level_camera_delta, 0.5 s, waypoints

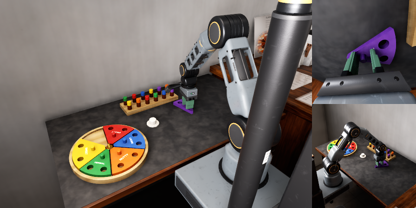R 141 591 940, 1 100 0, -28 0 96, 33. Base. Camera 621, -2 53 85, 100 3 0

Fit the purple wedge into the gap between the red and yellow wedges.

R500500499500500500467 B500500500
